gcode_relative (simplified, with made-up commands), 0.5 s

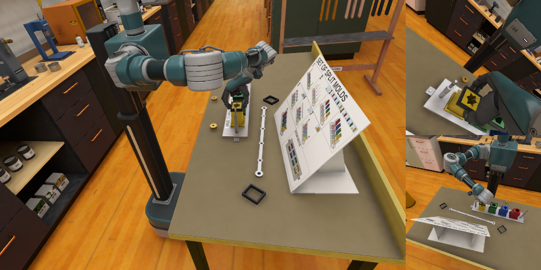R 420 -24 959, 1 -1 -100, -100 -6 -1, 48, tips 15 15 124, 24 77 126, 6 78 125, -10 43 56, -22 42 51. Base. Camera 551 -836 1481, -27 73 -62, 96 23 -14

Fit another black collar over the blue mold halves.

G91 G1 X0.0 Y-0.2 Z1.5 A0.0 B0.0 C0.0 S58.2
M100 (thumb) 0.0 -3.8 0.0
M100 (index) 0.0 4.9 -0.3
M100 (middle) 0.0 4.8 0.1
M100 (ring) 0.5 -1.6 7.2
M100 (little) -0.2 -2.5 6.4
